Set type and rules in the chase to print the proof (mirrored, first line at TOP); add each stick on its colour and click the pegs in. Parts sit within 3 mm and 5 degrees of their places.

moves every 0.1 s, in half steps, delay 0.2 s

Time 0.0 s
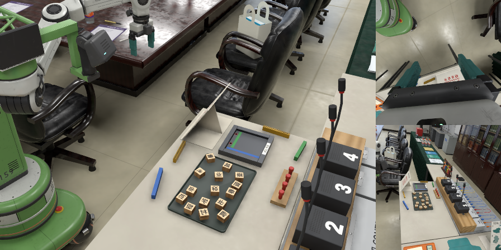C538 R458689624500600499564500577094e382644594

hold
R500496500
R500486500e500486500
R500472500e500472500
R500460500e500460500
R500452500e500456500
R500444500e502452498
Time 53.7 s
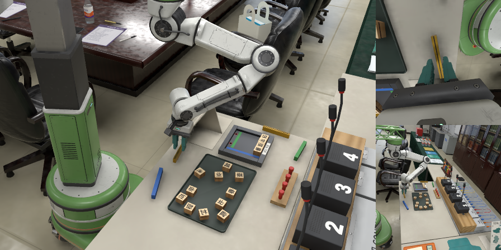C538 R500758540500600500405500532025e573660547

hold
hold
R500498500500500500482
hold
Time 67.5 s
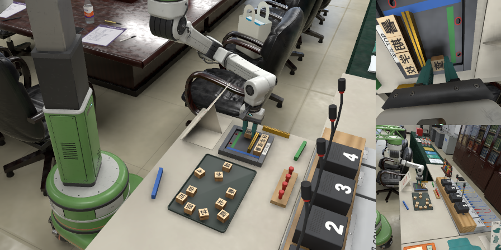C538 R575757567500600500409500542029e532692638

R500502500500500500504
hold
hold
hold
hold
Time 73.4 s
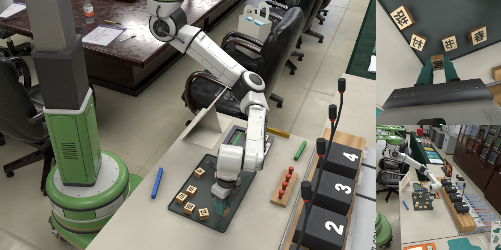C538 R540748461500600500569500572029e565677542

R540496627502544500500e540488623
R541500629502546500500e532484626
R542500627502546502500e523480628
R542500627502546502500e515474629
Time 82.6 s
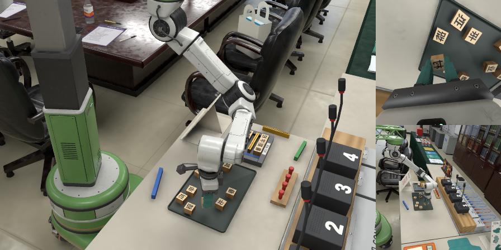C538 R526744466500600499499501600029e558690546

R556500620502580500500e546472621
R558502620504580500500e540464623
R558502618502580500500e532456624
R558500618502580502500e524450626
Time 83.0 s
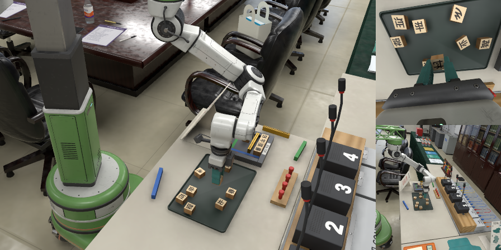C538 R538743490500600499553501585029e568685572

R556500618502578502500e516442625
R556500618502578500500e508436621
R558500618502580500500e498432618
R558500616500580500500e486430615
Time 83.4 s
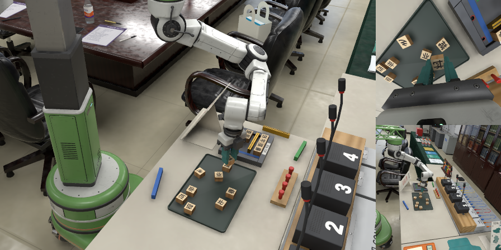C538 R552743519500600500593500536029e571673598

R556500614500578500500e479428609
R553504610500574500500
R548510597502566502500
R534520566502546500500
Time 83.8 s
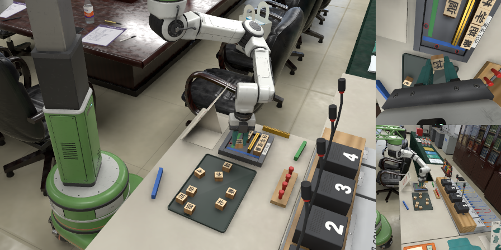C538 R562743540500600500599500486029e567658621

R518528535500526500500
R507524515500512500500
R504516506
R500508500
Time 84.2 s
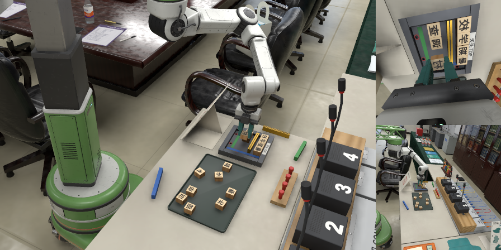C538 R568748553500600500590500457029e563656628

hold
hold
hold
R500512500
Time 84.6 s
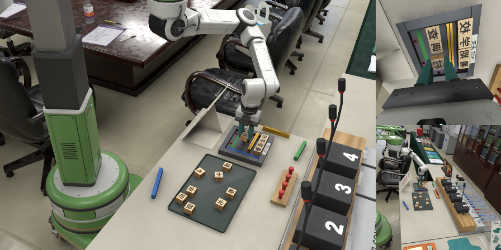C538 R568750553500600501590500457029e563657628

R500524500
R500528500
R500526500
R500520500
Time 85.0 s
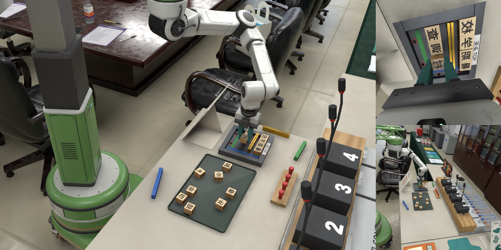C538 R568754553500600501590501457029e563659627

R502512502
R502506502
R502504502
hold
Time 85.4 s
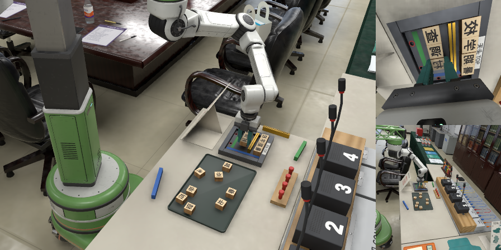C538 R569757553500600500590500457029e562661627

hold
R500500500
hold
hold
hold
R500500500500500500510
R500500500500500500504
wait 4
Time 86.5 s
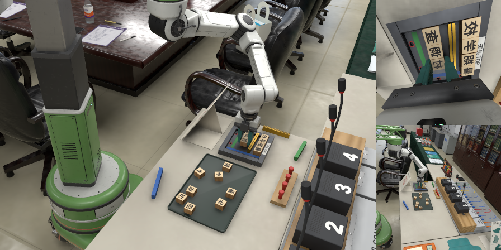C538 R569757553500600500590501457038e562662627

hold
hold
R500476500
R494450496
R474436476500506498500
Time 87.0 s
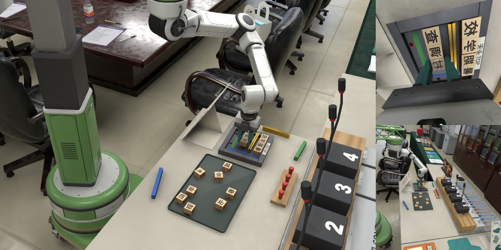C538 R569755553500600500590501457033e562661627

R445438450500512500506
R425458429500516500500
R411482418500518500500e542518415
R406496413500520500500
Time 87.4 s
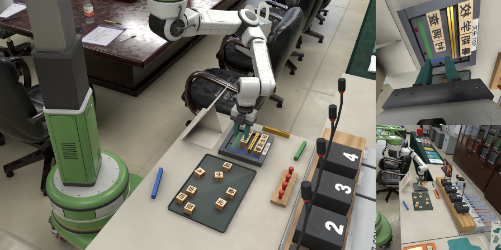C538 R559743544500600500587500451034e567657621

R406500413500520500500
R404500413500518502500
R406500413500518500500
R407506416500520500500
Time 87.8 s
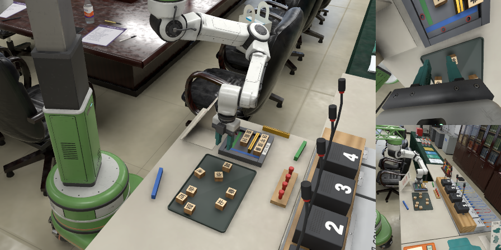C538 R539743525500600500579500439039e574665597

R415514422498518500500e493538373
R440524444498512500500
R466530470500508500500
R487526487
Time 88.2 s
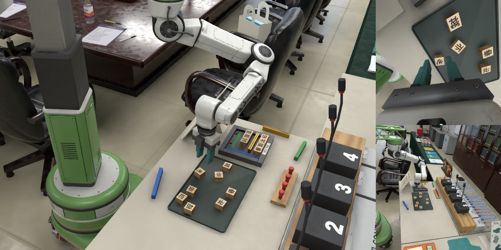C538 R521747509501600500571500430039e574673572

R496516496
R502508500
R502504500
hold
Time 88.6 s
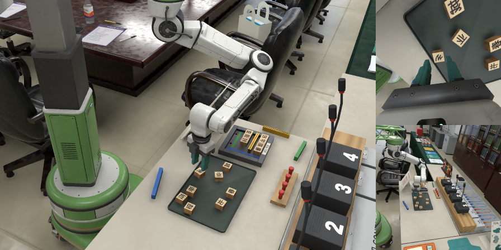C538 R520750508500600500570500429039e573676570

hold
hold
R500514500
R500530500
R500536500
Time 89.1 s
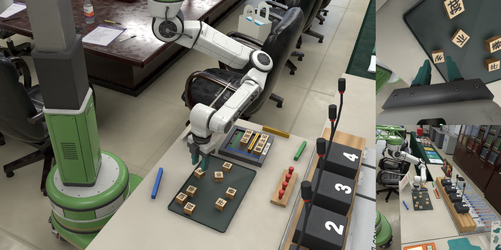C538 R520750508500600500570500429039e572676570

R502532500
R500524500
R500514500
hold
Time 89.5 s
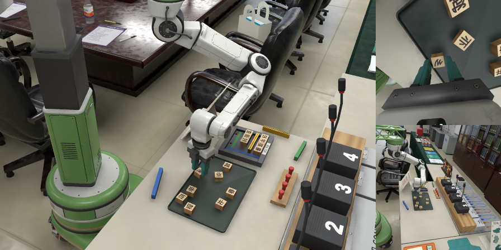C538 R521758508500600500570500429039e571680570

R500500500
R500500500500500500484
hold
hold
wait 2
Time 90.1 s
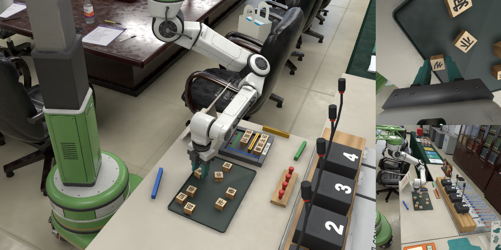C538 R521759508500600500570500429035e571680570

hold
hold
hold
R500470500500500500490
R504442504
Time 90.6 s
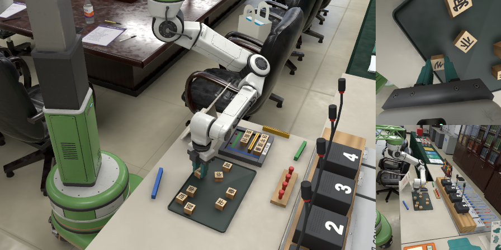C538 R521759508500600500570500429029e571680570

R528426526500494500500
R559430550500486500500e525444580
R585454572500480500500e518440617
R599482583500478502500e503448636
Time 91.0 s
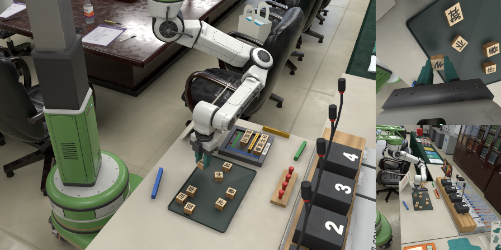C538 R527745513501600500574499432029e575672579

R606496589500476502500
R608500592500476500500
R606504589502476498500
R598508585502478498500
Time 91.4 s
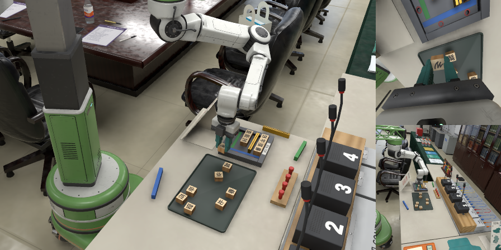C538 R549743531500600499584500446029e572662608

R572520561500484500500
R542530537500490500500
R519528515
R506516504
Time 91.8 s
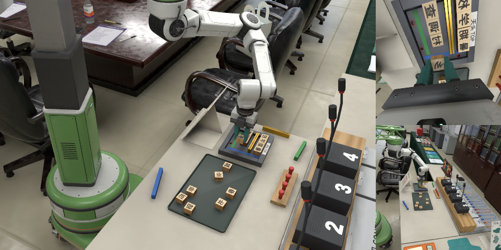C538 R564747545500600500590500456029e566659623

R500508500
hold
hold
R498500498
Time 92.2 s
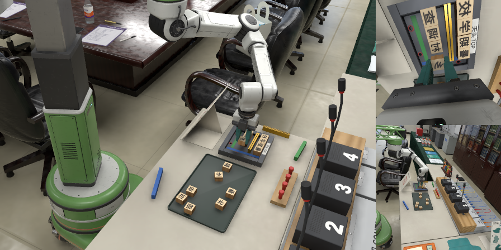C538 R565750546500600500590500457029e565660623

hold
hold
R500510502
R500522502500498500500e498510498
R500528502e498512496
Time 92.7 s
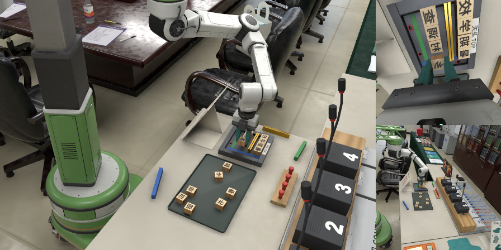C538 R565750546500600500590500457029e565661622

R500526500e498512496
R502520500
R502514502
hold
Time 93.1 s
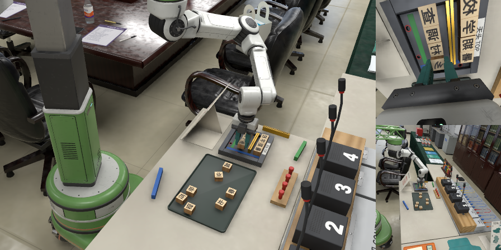C538 R565756546500600500591500458029e565664622

R500504502
hold
hold
R500500500500500500510
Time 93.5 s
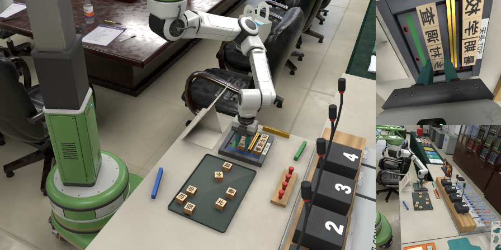C538 R565757546500600500591500457029e565664622

R500500500500500500504
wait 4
R500500500
hold
hold
R500472500
R504444504500494500500
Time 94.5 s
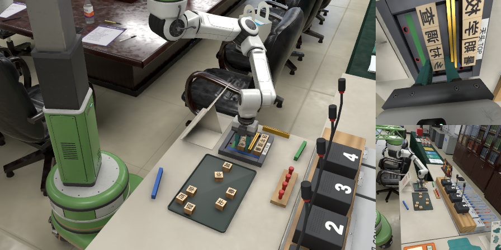C538 R565757546500600500591500458033e565664622

R531432522500468500500
R561438544500436500492
R586462562500410500500e468482554
R600486569500396500500e467500546
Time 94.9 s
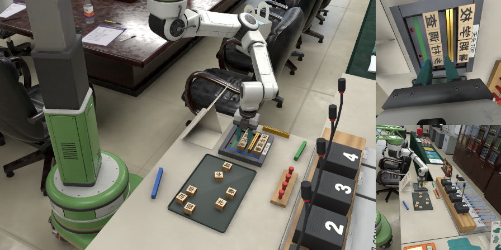C538 R570746550500600500596500472033e562658628

R605498573500390500500e467512538
R603502573500390500500e474518524
R598508569500398498500e483518513
R586518562500410498500e490522503
